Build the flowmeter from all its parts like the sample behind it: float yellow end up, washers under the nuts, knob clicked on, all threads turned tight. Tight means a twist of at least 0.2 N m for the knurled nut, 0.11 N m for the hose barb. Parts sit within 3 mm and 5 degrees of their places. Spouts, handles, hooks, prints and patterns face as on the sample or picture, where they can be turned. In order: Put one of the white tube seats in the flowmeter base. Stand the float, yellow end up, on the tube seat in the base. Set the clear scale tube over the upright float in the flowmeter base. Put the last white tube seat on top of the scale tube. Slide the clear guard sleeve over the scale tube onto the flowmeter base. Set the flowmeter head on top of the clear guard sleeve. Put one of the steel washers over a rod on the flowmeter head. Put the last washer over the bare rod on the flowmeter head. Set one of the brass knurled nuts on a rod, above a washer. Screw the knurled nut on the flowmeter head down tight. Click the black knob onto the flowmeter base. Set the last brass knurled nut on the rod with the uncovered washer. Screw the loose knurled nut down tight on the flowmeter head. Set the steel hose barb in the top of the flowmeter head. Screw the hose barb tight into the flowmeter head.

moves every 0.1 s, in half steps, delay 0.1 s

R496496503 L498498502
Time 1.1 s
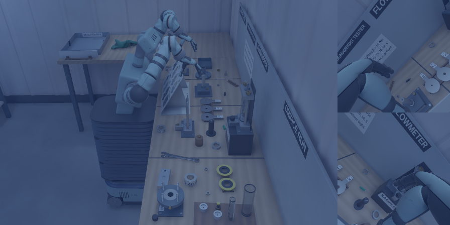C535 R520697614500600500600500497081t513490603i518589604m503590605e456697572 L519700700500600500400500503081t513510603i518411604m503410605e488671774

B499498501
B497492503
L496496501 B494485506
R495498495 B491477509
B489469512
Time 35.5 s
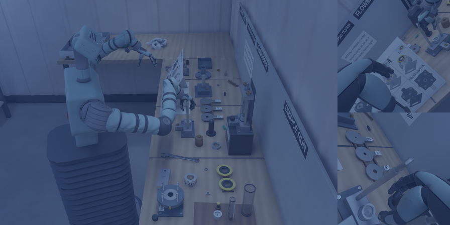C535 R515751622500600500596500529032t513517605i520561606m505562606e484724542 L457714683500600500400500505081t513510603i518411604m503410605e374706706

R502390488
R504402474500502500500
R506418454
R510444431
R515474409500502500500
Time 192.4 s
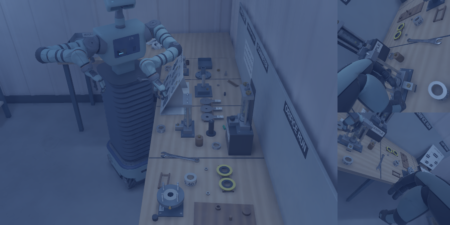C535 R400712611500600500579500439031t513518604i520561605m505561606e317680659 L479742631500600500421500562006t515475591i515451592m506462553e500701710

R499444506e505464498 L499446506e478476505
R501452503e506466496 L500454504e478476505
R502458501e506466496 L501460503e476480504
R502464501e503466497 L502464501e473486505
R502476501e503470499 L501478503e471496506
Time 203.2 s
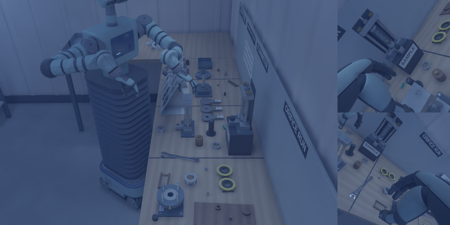C535 R447696566500600500595500469031t513518604i520561605m505561606e354665584 L514719615500600499405501530064t513498605i520423605m505420606e501696694

L484430577t500495500i500510500m500512500e562446546
L493444591501496501500t500494500i500505500m500510500e572422561
L505460602501490501500i500503500m500505500e571404577
L516482607503484503500m500500499e560406585
L522502607503482503500t500493499i500504499m500502499e545416588
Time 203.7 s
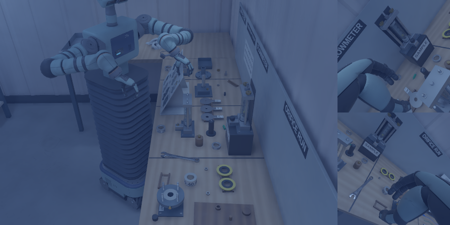C535 R447696566500600500595500469031t513518604i520561605m505561606e354665584 L513706638501600498403502525043t513488605i520433605m505433606e518680709

L530520604503480503500t500500499i500501500m500501500e534448586
L534530600503480503500t500496500i500502500m500504500e526480583
L536536598501482501500t500502500i501499500m500501500e521506587
L537536597501482501500
L536540598501482501500i500499500
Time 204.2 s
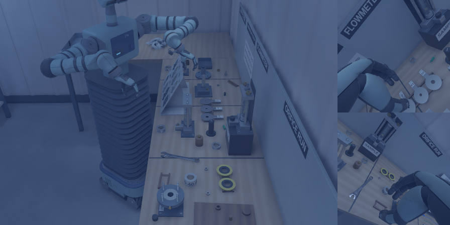C535 R447696566500600500595500469031t513518604i520561605m505561606e354665584 L522713665501600498400501509037t513485604i520435605m505435605e527670734

L536538598501484501500
L536536598501484501500
L536536596501482501500e492520589
L536536596501482501500
L536536596501484499500
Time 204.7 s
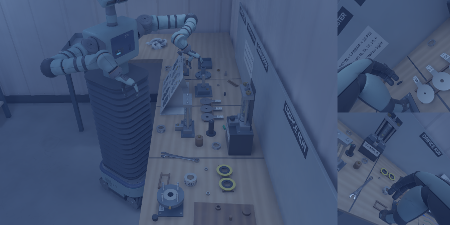C535 R447696566500600500595500469031t513518604i520561605m505561606e354665584 L532724691499600499400499492040t513487604i520434605m505435605e527674759

L534536594501484499500e473514585
L534536594500484500500
L536538596500484500500
L536538596501482499500
L534536594501482499500
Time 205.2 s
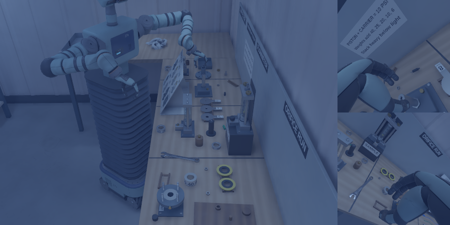C535 R447696566500600500595500469031t513518604i520561605m505561606e354665584 L542735717500600499403499477040t513487604i520434605m505435605e519675783

L533534593500484500500
L534534594500484500500
L534536594500484500500
L534536594500484500500
L534536594501484499500
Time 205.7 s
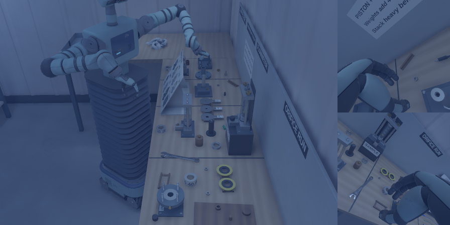C535 R447696566500600500595500469031t513518604i520561605m505561606e354665584 L552746743500600499407499462040t513487604i520434605m505435605e510668797

L534536594501482499500
L534534594500482500500
L534534594500484500500
L534536594501484499500
L533536593501484499500
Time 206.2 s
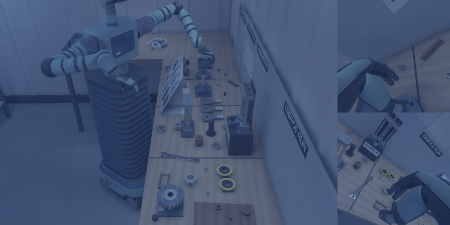C535 R447696566500600500595500469031t513518604i520561605m505561606e354665584 L562757769500600499415499448040t513487604i520434605m505435605e505665802

L533536593500484500500
L536536593500482500500
L536538590501482499500
L541546581501486499500
L547554570501490499500e518562481
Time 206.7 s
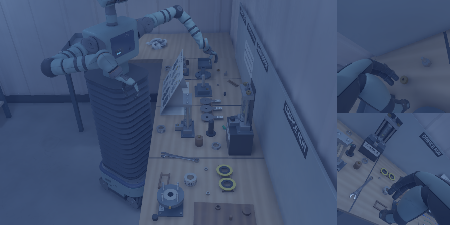C535 R447696566500600500595500469031t513518604i520561605m505561606e354665584 L572768794499600499424499435040t513487604i520434605m505435605e505671803

L546556550501494499500e521568473
L542552529
L529538516
L516522507
L507508501
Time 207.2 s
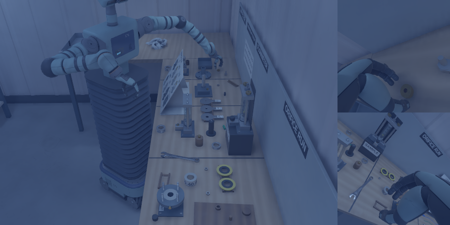C535 R448696566500600500595500469031t513518604i520561605m505561606e354665584 L583782805499600500427499432040t513487604i520434605m505435605e510688796

hold
hold
hold
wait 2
L497498497
L499498496
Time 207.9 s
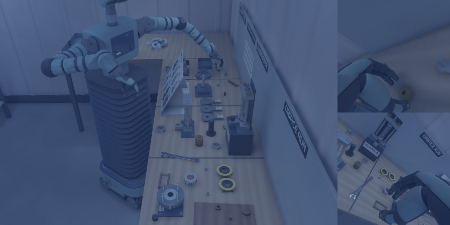C535 R448696566500600500595500469031t513518604i520561605m505561606e354665584 L584783805500600500426500432040t513487604i520435605m505435605e510690795

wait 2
L497496500
hold
L497500503
L499504504
L499510504
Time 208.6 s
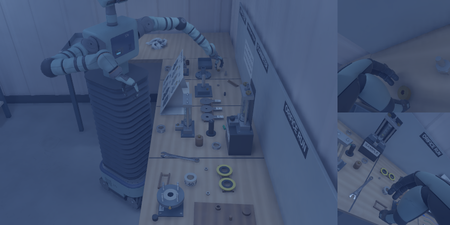C535 R447696566500600500595500469031t513518604i520561605m505561606e354665584 L584783805500600500426500432040t513487604i520434605m505435605e510691795

L499516504
L499518501
L497514500
L497506500
L499500501
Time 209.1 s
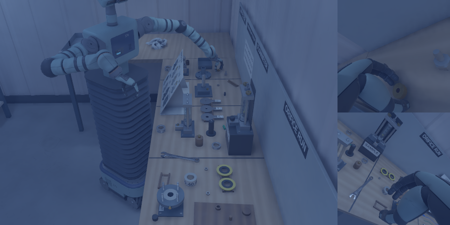C535 R448696566500600500595500469031t513518604i520561605m505561606e354665584 L584788805500600500426500432040t513487604i520434605m505435605e510695793

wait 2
Lt500498500i500502500m500502500
Lt500495500i500505500m500505500
hold
Lt500496500i500505500m500504500
Lt500497500i500505500m500504500
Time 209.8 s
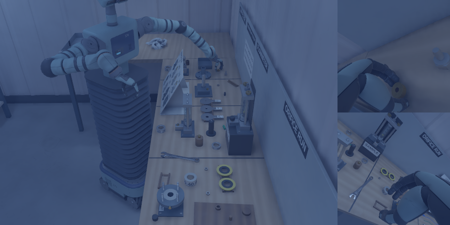C535 R447696566500600500595500469031t513518604i520561605m505561606e354665584 L584788806500600500426500432032t513483604i520438605m505438605e510696793

Lt500497500m500504500
Lt500497500i500505500m500504500
Lt500497500i500505500m500504500
Lt500497500i500505500m500504500
Lt500501500i501500500m501504500
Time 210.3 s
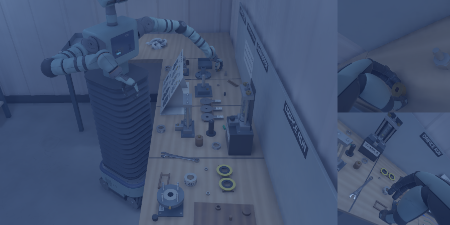C535 R447696566500600500595500469031t513518604i520561605m505561606e354665584 L584788806500600500426500432023t513480604i520445605m505444605e510696793

Li500499500m501504500
Lt500498500i500502500m501500500
Lt500492499i499505499m500501499
hold
Lt500494499i499503499
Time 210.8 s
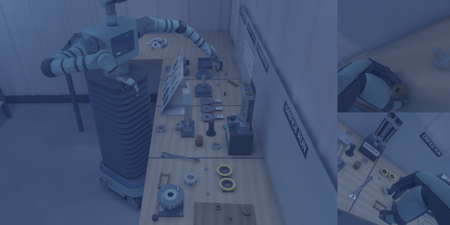C535 R447696566500600500595500469031t513518604i520561605m505561606e354665584 L584788806500600500426500432021t513480604i520446606m506446605e510696793

L497488500t501494499i499504499m499502499
L497474500t502492499m499503499
L496452496499504499500t502492498
L494434489499508499500t501491498i500506499m500504499
L488422469500510500500t501490498i500507498m500504499
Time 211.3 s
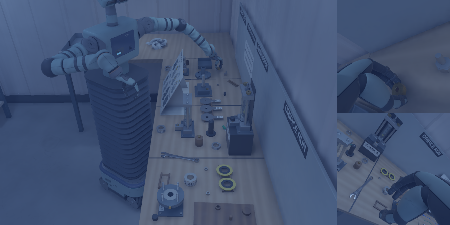C535 R448696566500600500595500469031t513518604i520561605m505561606e354665584 L584783805500600499426500433020t513479605i520446606m505446605e510690795

L482420447499514501500i499508498m500505499
L475434425499514501500t501489497m500505498
L470450413500512500500
L469458406500512500500
L467462404499512501500
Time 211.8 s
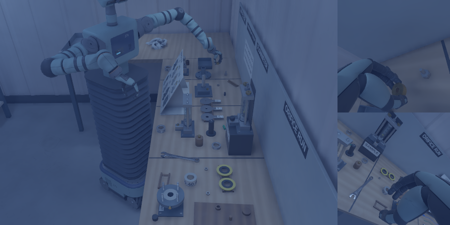C535 R447696566500600500595500469031t513518604i520561605m505561606e354665584 L579765789501600500418500442019t513479604i520447606m505448605e507674800

L467462404499514501500
L469464403499514501500
L469464403499512501500
L467462404500512500500e514496483
L469464406500512500500
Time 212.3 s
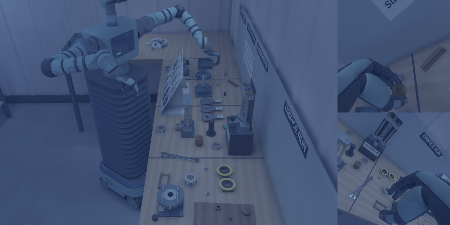C535 R447696566500600500595500469031t513518604i520561605m505561606e354665584 L571756763500600499412500452019t513479604i520447606m505448605e508670799

L469464406499512501500
L469462406499512501500
L469462406500512500500
L469462406500512500500
L469464406499514501500
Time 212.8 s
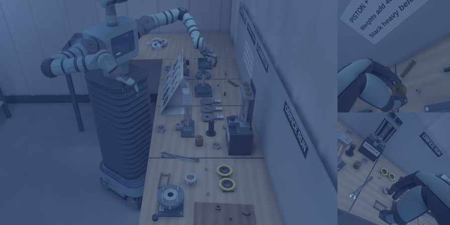C535 R447696566500600500595500469031t513518604i520561605m505561606e354666584 L562746736500600500407500463019t513479604i520447606m505448605e514673792

L469464406499514501500
L470464407500512500500
L470464407500512500500
L469464406500512500500
L469462406499512499500
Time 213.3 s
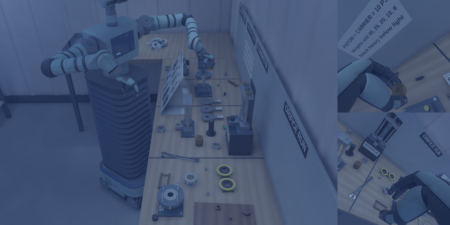C535 R447696566500600500595500469031t513518604i520561605m505561606e354666584 L554737710500600500403500475019t513479604i520447606m505448605e522678777

L469462409499512499500
L469464409499512501500
L469464409499512501500
L473466418500512500500
L476472433500510500500
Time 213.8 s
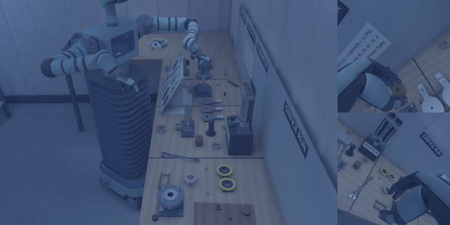C535 R447696566500600500595500469031t513518604i520561605m505561606e354665584 L546727683500600500401500486019t513479604i520447606m505448605e528679755

L482480455
L490486473499504499500
L494492489
hold
Lm500503499
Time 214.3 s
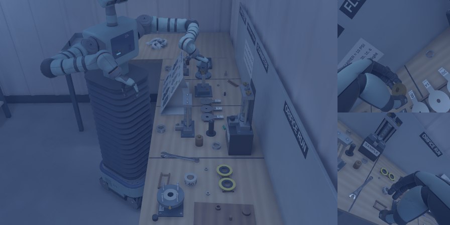C535 R447696566500600500595500469031t513518604i520561605m505561606e354665584 L542723671500600500400500491019t513479604i520447606m505448605e528677744

hold
hold
hold
L499498504
L500498506
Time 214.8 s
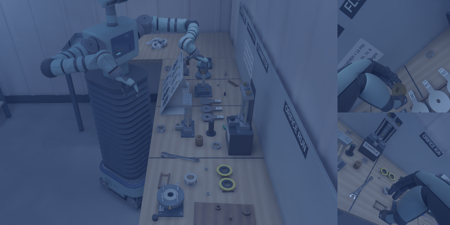C535 R447696566500600500595500469031t513518604i520561605m505561606e354665584 L542723671500600500400500491019t513478604i520447606m505447605e528678744

L500496506
hold
hold
hold
B501496503
B502489508
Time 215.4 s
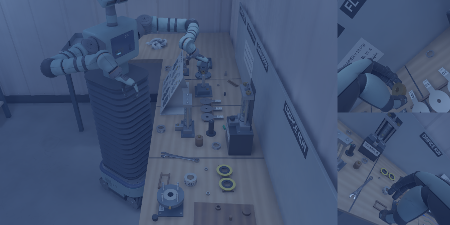C535 R447696566500600500595500469031t513518604i520561605m505561606e354665584 L542723672500600500400500491019t513478604i520447606m505447605e528677745

B504481513
L494496494500500500500 B506474519
B507466524
B508459529
B510453534
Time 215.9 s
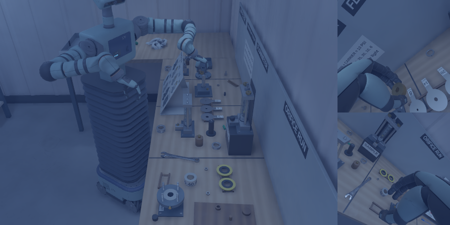C535 R451696558500600500597500475031t513518604i520561605m505561606e356666570 L539723670500600499401500486019t513478604i520447606m505447605e521678741

B512447538
B513442541
B514439544
L498498497 B515436547
B516434548
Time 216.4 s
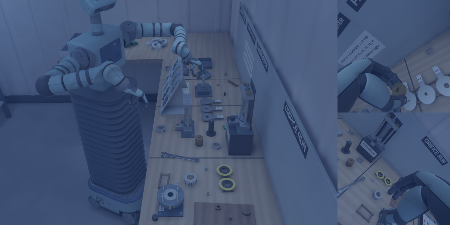C535 R460696538500600500599500490031t513518604i520561605m505561606e365666536 L531723661500600499404500471019t513478604i520447606m505447605e502678729

B516433548
B516433549
B515434548
B515435546
B514438544
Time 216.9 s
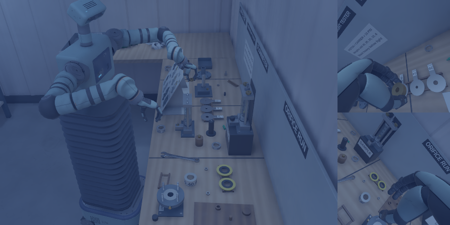C535 R476696514500600500600500508031t513518604i520561605m505561606e383666495 L523723649500600500411500454019t513478604i520447606m505447605e482678711

B513442542
B512447539
B511453535
B510458530
B508465525
